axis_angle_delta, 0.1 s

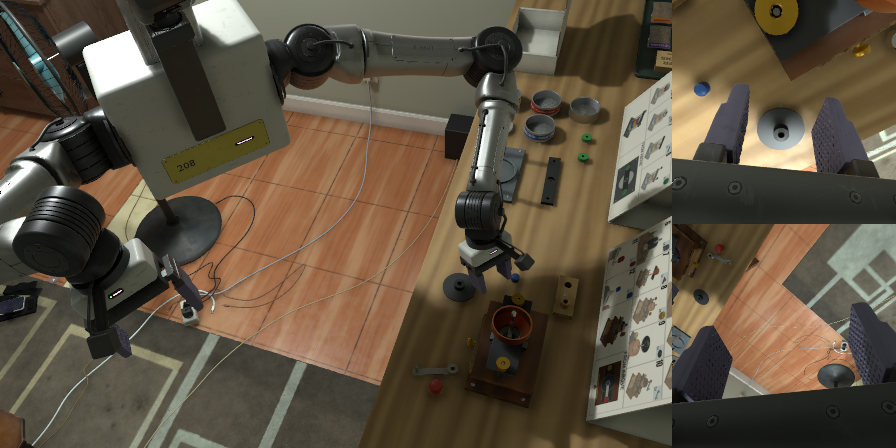R 521 -168 587, 18 19 -96, 4 -98 -18, 94. L 456 402 143, 32 2 -95, 5 -100 -1, 52. Camera 980 -41 1202, -60 17 -78, 42 90 -14

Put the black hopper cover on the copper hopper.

right position: 0.0 0.0 0.0
left position: -3.1 -1.0 -2.5; rotation: 0.08 -0.73 0.68 16.2
